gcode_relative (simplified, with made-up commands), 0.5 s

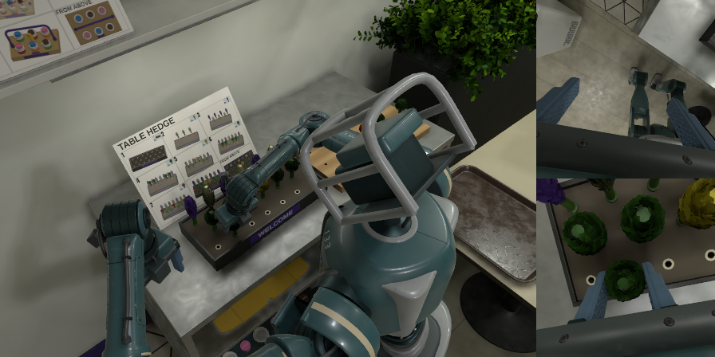R 460 -41 954, 34 -10 -94, -30 -95 0, 42. L 362 298 1183, 1 0 -100, 0 -100 0, 110. Base. Camera -81 519 1897, 41 -57 -71, -84 -53 -6

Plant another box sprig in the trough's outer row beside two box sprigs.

T1 G91 G1 X0.1 Y-1.1 Z5.3 A-0.1 B0.1 C0.2 S56.9
